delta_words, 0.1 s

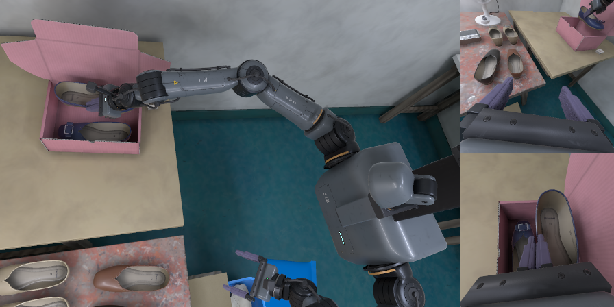R -192 996 523, -65 75 14, -7 -24 97, 6. L 280 989 31, -78 54 31, 37 0 93, 94. Base. Camera 1173, 24 90 37, 97 -26 0

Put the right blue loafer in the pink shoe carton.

R left 13 down 3 away 20 cw 1 close 6 L right 0 B500500500
